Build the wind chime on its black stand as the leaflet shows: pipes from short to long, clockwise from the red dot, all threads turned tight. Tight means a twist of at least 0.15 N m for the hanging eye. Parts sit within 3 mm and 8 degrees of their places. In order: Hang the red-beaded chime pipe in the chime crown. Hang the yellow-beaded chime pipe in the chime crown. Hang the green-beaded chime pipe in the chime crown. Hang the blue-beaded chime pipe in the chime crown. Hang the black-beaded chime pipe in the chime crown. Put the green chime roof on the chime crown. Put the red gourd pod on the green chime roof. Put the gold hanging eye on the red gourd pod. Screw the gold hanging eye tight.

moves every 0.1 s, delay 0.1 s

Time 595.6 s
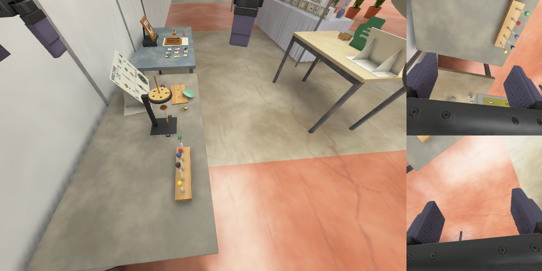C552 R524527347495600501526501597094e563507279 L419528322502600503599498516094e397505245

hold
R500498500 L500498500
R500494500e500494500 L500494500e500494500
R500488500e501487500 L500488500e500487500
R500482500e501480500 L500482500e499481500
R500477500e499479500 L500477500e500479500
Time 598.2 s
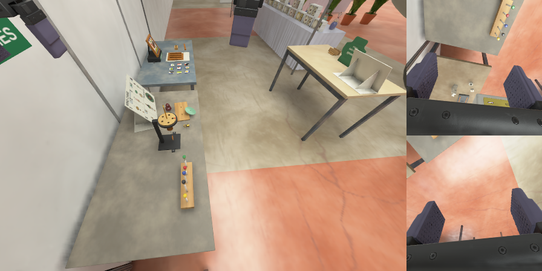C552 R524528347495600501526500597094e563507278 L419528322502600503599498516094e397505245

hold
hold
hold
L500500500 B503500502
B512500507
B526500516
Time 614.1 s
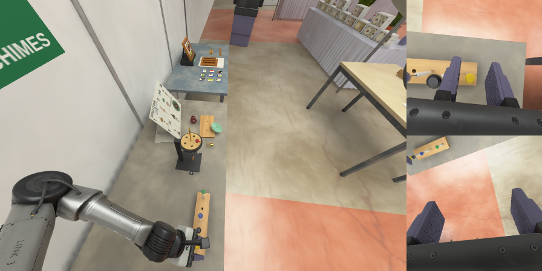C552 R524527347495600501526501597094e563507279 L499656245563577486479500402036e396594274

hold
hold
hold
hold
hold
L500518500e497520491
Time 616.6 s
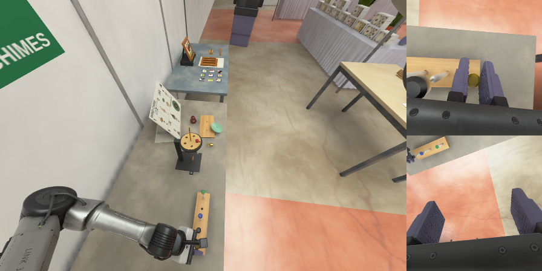C552 R524527347495600501526501597094e563507279 L499667245563577486477500403018e394605268

L502462502e499476510
L510460509500498500500e507473516
L519461518500497500500
L528466527500495500500
L532471532500494499500
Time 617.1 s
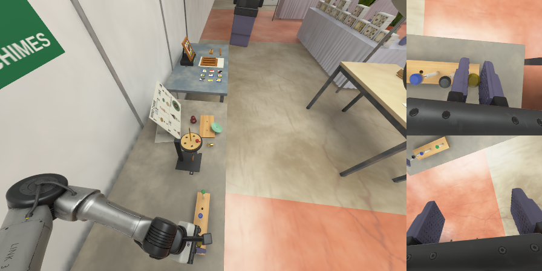C552 R524527347495600501526501597094e563507279 L502648248563577487480500402018e396593274

L531473537500493499500e526477519
L527474540500493500500
L518474545500493500500
L509475547500493500500
L499476549500493499500e497471501
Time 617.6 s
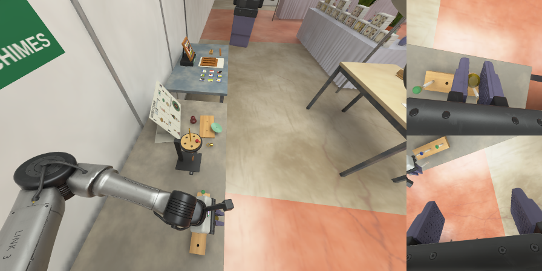C552 R524528347495600501526500597094e563507278 L516634268564577494491500400018e408581283

L492478550500493500500
L486480550501493500500
L483481550501493500500
L480482549500493500500
L480482549500493500500
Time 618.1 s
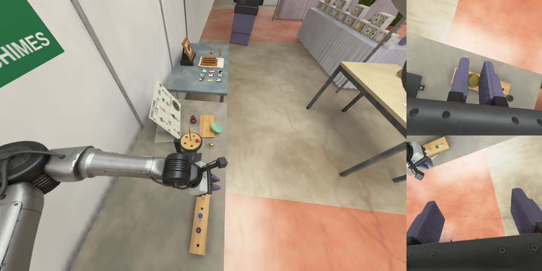C552 R524527347495600501526501597094e563507279 L512623293564577502503500400018e403569281

L480482549500493500500e491492495
L481482549500494500500
L481482549501494500500
L481483548501493500500
L481482548500493500500
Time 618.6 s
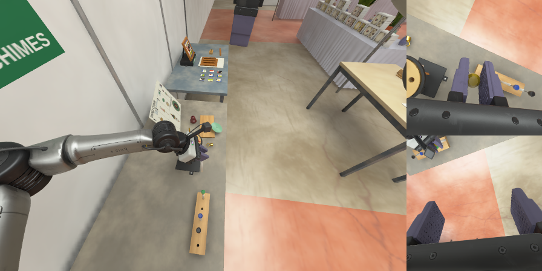C552 R524527347495600501526500597094e563507279 L502614318564577509515500401018e400567279

L480481549500493500500
L480482550500493500500
L481485548501493500500
L486497535501495500500
L492510520
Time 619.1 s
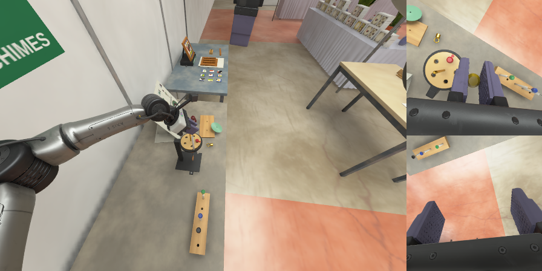C552 R524527347495600501526501597094e563507279 L492604343562577517526500404018e402567281

L497512508500499500500
Le502498501
hold
hold
hold
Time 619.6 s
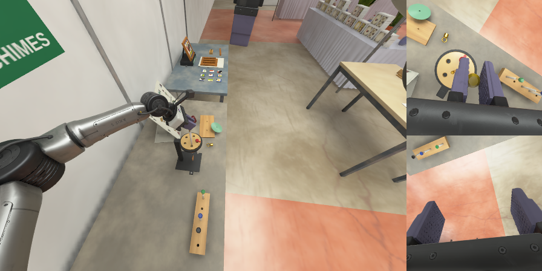C552 R524527347495600501526501597094e563507279 L490607349562576519529500404018e404568282

hold
hold
L499503499
L499506498
L499511499
L500515500
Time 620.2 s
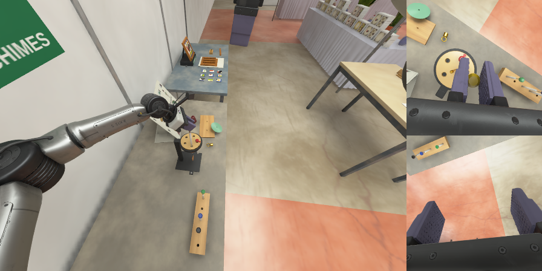C552 R524527347495600501526501597094e563507279 L490609348562576518529500404018e404568282

L500527500
L500539500
L500546500
L500546500
L500545500
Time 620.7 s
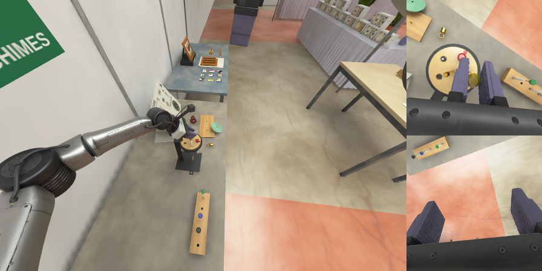C552 R524527347495600501526501597094e563507279 L490626348562577518529500404018e405577282

L500544500
L500535500
L500524500
L500511501
hold
